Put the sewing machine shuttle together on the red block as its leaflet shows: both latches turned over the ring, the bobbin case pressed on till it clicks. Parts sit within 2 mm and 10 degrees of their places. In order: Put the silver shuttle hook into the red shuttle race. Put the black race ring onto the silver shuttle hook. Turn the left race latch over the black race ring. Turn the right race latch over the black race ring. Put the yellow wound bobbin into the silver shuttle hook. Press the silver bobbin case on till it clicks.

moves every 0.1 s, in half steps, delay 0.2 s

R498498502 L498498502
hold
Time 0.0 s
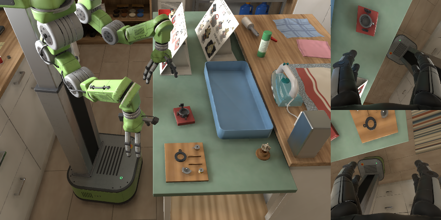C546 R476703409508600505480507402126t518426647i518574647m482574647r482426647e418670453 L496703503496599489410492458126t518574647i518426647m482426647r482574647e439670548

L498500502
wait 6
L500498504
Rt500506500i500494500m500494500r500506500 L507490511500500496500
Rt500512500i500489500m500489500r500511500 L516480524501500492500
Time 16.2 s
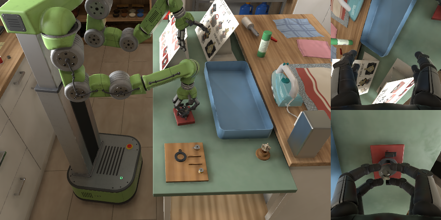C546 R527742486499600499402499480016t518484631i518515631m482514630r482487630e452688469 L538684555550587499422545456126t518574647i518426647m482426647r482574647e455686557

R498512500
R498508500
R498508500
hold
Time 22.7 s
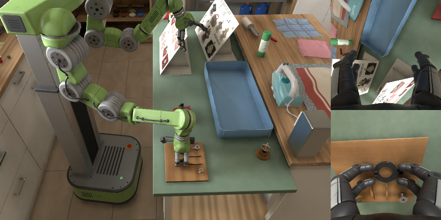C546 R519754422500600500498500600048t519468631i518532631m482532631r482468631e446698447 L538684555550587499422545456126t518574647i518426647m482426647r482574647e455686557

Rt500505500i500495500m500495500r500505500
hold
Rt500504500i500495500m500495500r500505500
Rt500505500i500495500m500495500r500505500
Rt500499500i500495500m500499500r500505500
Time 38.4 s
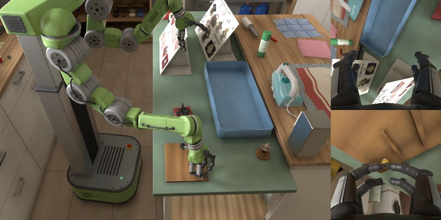C546 R544750401531592476560500580015t518484631i518515631m482515631r482486631e453702443 L538684555550587499422545456126t518574647i518426647m482426647r482574647e455686557

Rt500505496i500490494m500492495r500507495
Rt500507496r500508496
Rt500509496i500489495m500493497r500507497
Ri500488495
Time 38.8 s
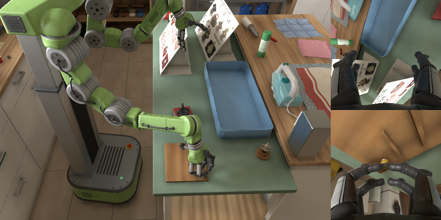C546 R544750401531592476560500580014t518483631i518514630m482510628r482490628e453702443 L538684555550587499422545456126t518574647i518426647m482426647r482574647e455686557

Rr500504499
hold
hold
R498484500t500507496i500490495m500498500r500501500
R498464502t500506496i500491496m500499500
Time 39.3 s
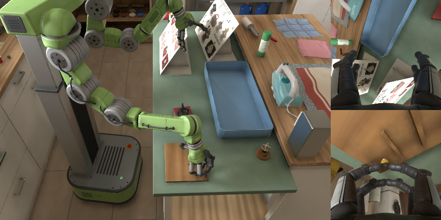C546 R544750401531592476560500580014t518484631i518514631m482506627r482494627e453702443 L538684555550587499422545456126t518574647i518426647m482426647r482574647e455686557

R497438508t500505497i500492496m500500501r500499501
R496426522i500493496
R488444557500498500500m500501500r500499500
R480472594t500504498i500494497m500501500r500499500
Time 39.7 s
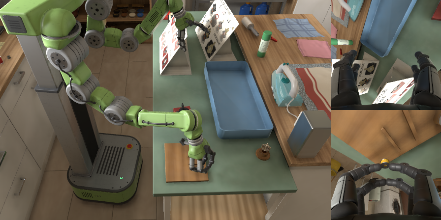C546 R544741402532592476560500580014t518484631i518514632m482507628r482493628e453700443 L539684555550587499422545456126t518574647i518426647m482426647r482574647e455686557

R478490614500498502500
R477496620
R477498620502498500500
R477500620502496500500i500493497r500501500
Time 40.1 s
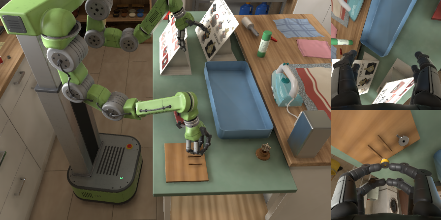C546 R540735421532592476559500581013t518484631i518514632m482508629r482492628e449701450 L538684555550587499422545456126t518574647i518426647m482426647r482574647e455686557

R477498618m500499500
R475498618500498502500t500505497
R475498620500498502500
R477498620500496500500
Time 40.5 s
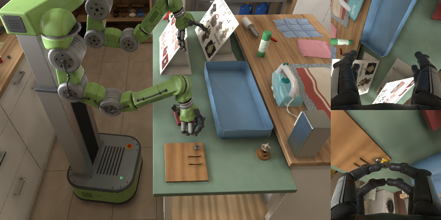C546 R536735446532592477557500582013t518484631i518514632m482508629r482492628e443703459 L538684555550587499422545456126t518574647i518426647m482426647r482574647e455686557

R477500616502496500500
R476500608t500504498i500494496m500501500r500499500
R480498588502498500500e499490526 Le502502500
R487498565e502492520
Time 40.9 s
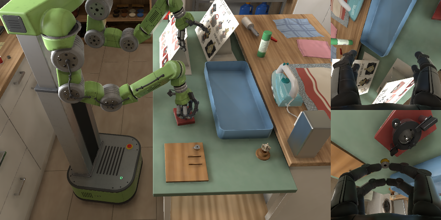C546 R531735471533592478556500583013t518485631i518514632m482507629r482492628e441704466 L538684555550587499422545456126t518574647i518426647m482426647r482574647e455686557

R492502535e503496510
R495506513t500505497i500492496m500498499r500502499e502502504
R498504502
hold
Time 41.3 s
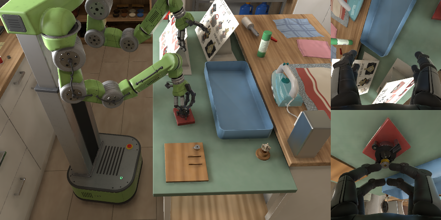C546 R529735483533592478555500583014t518484631i518514631m482508629r482492628e441703470 L538684555550587499422545456126t518574647i518426647m482426647r482574647e455687557

hold
R498498498
hold
hold
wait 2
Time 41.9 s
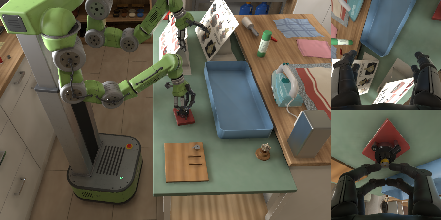C546 R529736483533592478555500583013t518484631i518514631m482507628r482493628e440703470 L538684555550587499422545456126t518574647i518426647m482426647r482574647e455687557

hold
R498498498
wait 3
R500502498505494507500
R502504498509488513500
R504510498509488511500
R502518498507494507500
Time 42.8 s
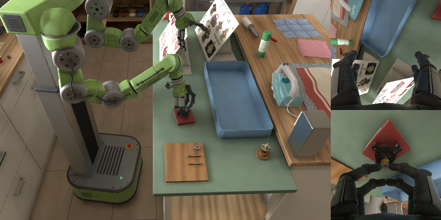C546 R529736482530593481553500585013t518484631i518514631m482507628r482493628e441703470 L538684555550587499422545456126t518574647i518426647m482426647r482574647e455687557

R500518498504496504500
R498512500
R498510500
R496512500
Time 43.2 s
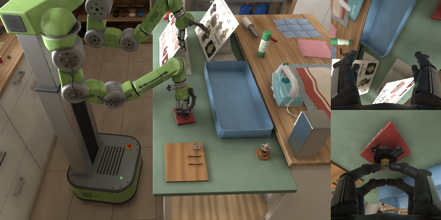C546 R530739482526596486549499587013t518484631i518514631m482507628r482493628e443702469 L539684555550587499422545456126t518574647i518426647m482426647r482574647e455687557

R498512498
R498510498
hold
hold
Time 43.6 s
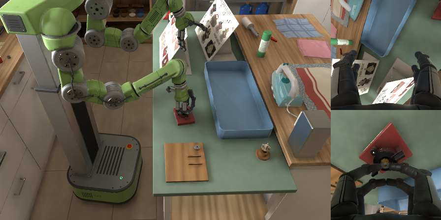C546 R530742482526596486549499587014t518485631i518514631m482507628r482493628e443703469 L538684555550587499422545456126t518574647i518426647m482426647r482574647e455687557

hold
Rt500502499i500496498m500500499r500501500
Rt500499500i500499500m500499500r500501500
Ri500501500m500501500r500499500
Rt500498500i500502500m500502500r500498500
R498500500t500497500i500503500m500503500r500497500
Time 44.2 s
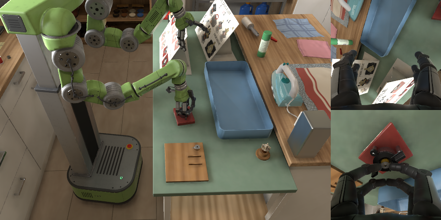C546 R530742482526596486549499587014t518484631i518514632m482507628r482493628e443704469 L538684555550587499422545456126t518574647i518426647m482426647r482574647e455687557

Rt500496500i500504500m500507501r500493501
Rt500499500m500507502r500492502
Rt500501500i500501499m500507502
hold
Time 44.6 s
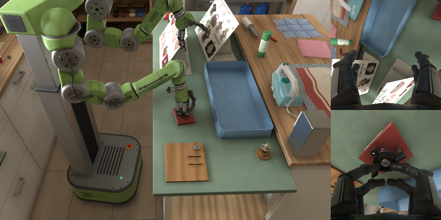C546 R530743482526596486549499587019t518481631i518517632m482510628r482490628e442704469 L538684555550587499422545456126t518574647i518426647m482426647r482574647e455687557

Rr500498501
hold
hold
hold
hold
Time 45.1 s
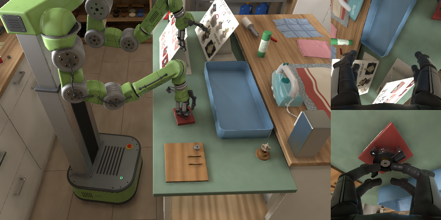C546 R530743482526596486549499587019t518482631i518518631m482517630r482483630e443704469 L538684555550587499422545456126t518574647i518426647m482426647r482574647e455687557

R498484500
R498468498500502500500
R499454488502510500500
R503454474502522502500t500498500i500502500m500503500r500497500
R505470452503542506500t500495500i500505500m500505500r500494500
R507494434503558508500m500505500
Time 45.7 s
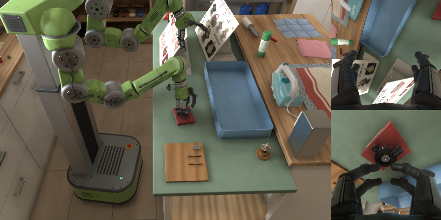C546 R530737482526596486551499586019t518482631i518518631m482517630r482483630e444702469 L538684555550587499422545456126t518574647i518426647m482426647r482574647e455687557

R510506425501566508500
R510510425499568508500
R510508425497566506500
R508508424495566506500
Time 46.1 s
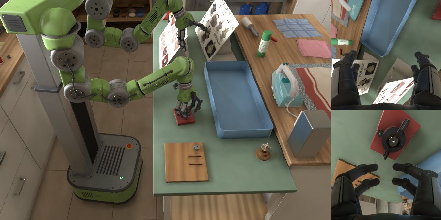C546 R531734469515597480579500561028t518478631i518522631m482522630r482478631e450698467 L538684555550587499422545456126t518574647i518426647m482426647r482574647e455687557

R508508424492566503500
R508508426488566501500
R508508426486566500500
R508508426484564500500
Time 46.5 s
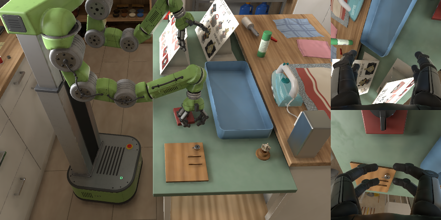C546 R533737453499597474599505516029t518477631i518522631m482522630r482477631e459695463 L538684555550586499422545456126t518574647i518426647m482426647r482574647e455687557

R508508426482562498500e545478477
R508508430482560496500
R506512446484544496500
R501516468488526497500
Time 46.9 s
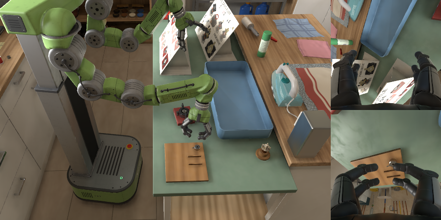C546 R535739437484593467595505469029t518477631i518522631m482522630r482477631e468691459 L539684555550587499422545456126t518574647i518426647m482426647r482574647e455687557

R500514486494512497500
R498508496
R498504500500500500500
hold
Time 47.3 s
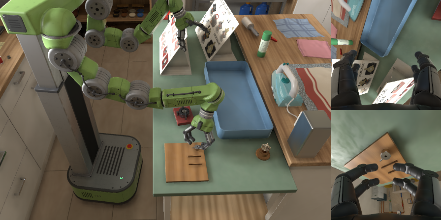C546 R536742429477591464585500447029t518477631i518522631m482522630r482477631e473690456 L539684555550587499422545456126t518574647i518426647m482426647r482574647e455687557

hold
hold
hold
hold
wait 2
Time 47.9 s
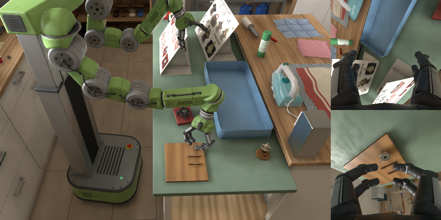C546 R536743429477591464585500447029t518477631i518522631m482522630r482477631e473690456 L538684555550587499422545456126t518574647i518426647m482426647r482574647e455687557

R498510502
R498522502
R498526502
R498522502500498498500
R498516502
R496512500
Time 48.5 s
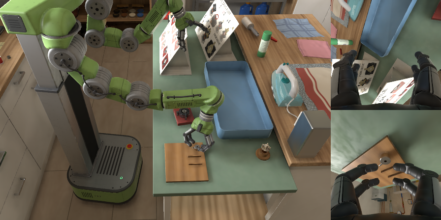C546 R536746429477591464585500447029t518477631i518522631m482522630r482477631e473691456 L538684555550587499422545456126t518574647i518426647m482426647r482574647e455687557

R498504500
hold
hold
Rt500505500i500497500m500497500r500503500
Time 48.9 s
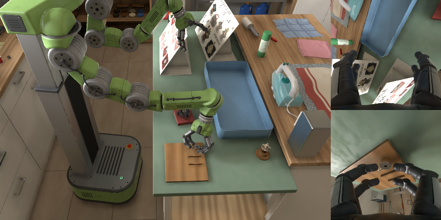C546 R536749429478591464585500448029t518477631i518522631m482522630r482477631e472693456 L538684555550587499422545456126t518574647i518426647m482426647r482574647e455687557

Rt500507500i500495500m500495500r500505500
Ri500495500
Ri500495500m500495500r500505500
Rt500497500i500499500m500495500r500505500
Rt500499499i500497499m500498499r500503499
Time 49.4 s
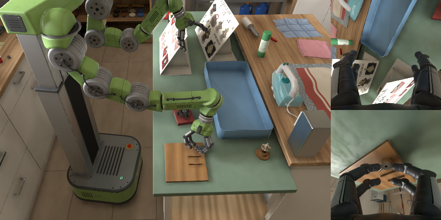C546 R536749430478591464585500448020t518483631i518519631m482519630r482481631e472693456 L538684555550587499422545456126t518574647i518426647m482426647r482574647e455687557

Rt500502498i500494497m500496498r500504498
Rt500504498i500493497m500496498r500504498
hold
Rt500504499m500497499
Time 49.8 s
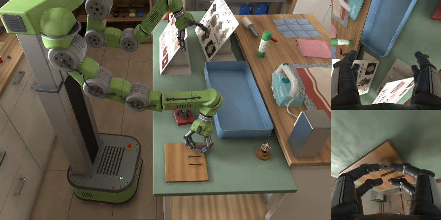C546 R536749430478591464585500448019t518482630i518517630m482515630r482485630e472693456 L538684555550587499422545456126t518574647i518426647m482426647r482574647e455687557

Ri500493497r500502499
R498496500t500506498i500492497m500497499r500503499
R498482500i500491497m500497499r500504499
R498462500t500508496i500490496m500496498r500504498
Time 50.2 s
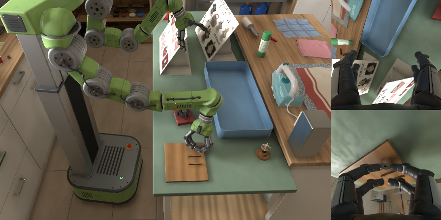C546 R536749430478591464585500448018t518482631i518516630m482511628r482489628e472693456 L538684555550587499422545456126t518574647i518426647m482426647r482574647e455687557

R498432500t500507496m500498499r500502499
R498414504500496500500t500507497i500491496m500499500
R494424517500476502500r500500501
R491450531500454502500m500500501
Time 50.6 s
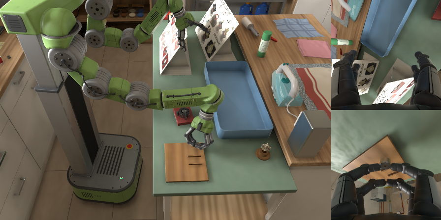C546 R536742430478591464585500448018t518483631i518516631m482508627r482492627e472690456 L539684555550587499422545456126t518574647i518426647m482426647r482574647e455687557

R487474543500438500500t500506497m500501501r500499501
R487490549500428500500t500505497i500493497m500502501r500498501
R487498549500426502500
R489498547500426502500t500504497i500495498m500503501r500497501
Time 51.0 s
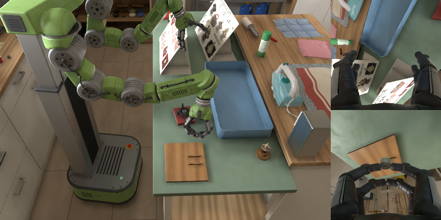C546 R535730435490591460597499474018t518483632i518516631m482508628r482492628e466690460 L538684555550587499422545456126t518574647i518426647m482426647r482574647e455686557

R489498547502426502500m500503501r500497501
R489500547502426500500t500503498i500496498r500497501
R489500547502426500500i500495498r500499501
R489498547502426502500t500505497i500492496m500498499r500502499
